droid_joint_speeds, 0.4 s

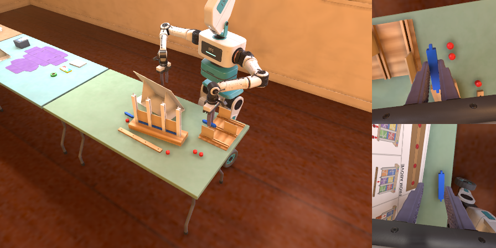R joints 92 78 -110 127 79 -76 -48, 332 -331 139, 0 0 -100, -99 -15 0, 42. L joints 103 57 -103 84 97 -88 -49, 510 372 255, 0 0 -100, 97 25 0, 17. Torso joints 397. Base. Camera 1436 1187 1334, -50 -56 -66, -75 66 1

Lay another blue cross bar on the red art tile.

[-0.34, -0.16, -0.25, 0.05, -0.51, 0.36, 0.03, 0.67, 0.23, -0.24, 0.12, -0.17, 0.13, -0.33, 0.17, 1.00, 0.003, 0.000, 0.000, 0.000]
